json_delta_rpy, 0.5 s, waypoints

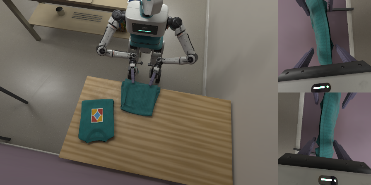R 465 -47 -6, 96 19 -22, 23 0 97, 76. L 468 109 -6, 95 -22 -21, -21 1 -98, 95. Base. Camera 1128 121 1384, -38 -7 -92, -17 99 0

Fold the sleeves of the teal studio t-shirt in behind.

{"right": {"position": {"x": -3.0, "y": 0.1, "z": 6.5}, "rotation": {"roll": 0.0, "pitch": 0.1, "yaw": -0.1}, "grip": 0.39}, "left": {"position": {"x": -4.0, "y": 0.0, "z": 5.9}, "rotation": {"roll": 0.1, "pitch": 0.0, "yaw": 0.0}, "grip": 0.39}}
